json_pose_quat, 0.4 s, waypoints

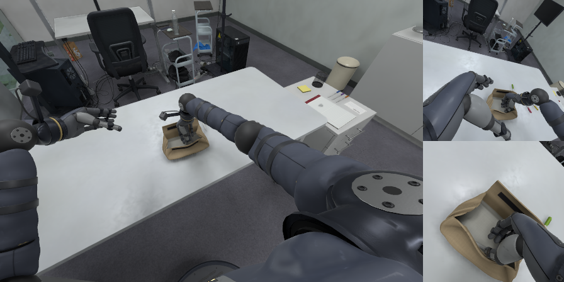R 653 -203 40, -44 5 -90, 90 5 -44, 16, tips 15 31 125, 22 63 126, 3 62 125, -13 63 122, -28 65 109. L 616 20 312, -8 -87 -48, -97 -4 24, 96, tips 15 12 123, 21 -106 124, 4 -106 125, -13 -107 122, -28 -104 102. Camera 118 -38 695, 56 -32 -76, -49 -87 0
{"right": {"position": [0.653, -0.203, 0.040], "rotation": [0.182, -0.677, -0.700, 0.138], "gripper": 0.016, "thumb": [0.015, 0.031, 0.125], "index": [0.022, 0.063, 0.126], "middle": [0.003, 0.062, 0.125], "ring": [-0.013, 0.063, 0.122], "little": [-0.028, 0.065, 0.109]}, "left": {"position": [0.616, 0.020, 0.312], "rotation": [0.420, 0.661, -0.551, 0.287], "gripper": 0.096, "thumb": [0.015, 0.012, 0.123], "index": [0.021, -0.106, 0.124], "middle": [0.004, -0.106, 0.125], "ring": [-0.013, -0.107, 0.122], "little": [-0.028, -0.104, 0.102]}}

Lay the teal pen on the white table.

{"right": {"position": [0.654, -0.204, 0.040], "rotation": [0.183, -0.676, -0.700, 0.138]}, "left": {"position": [0.616, 0.020, 0.296]}}
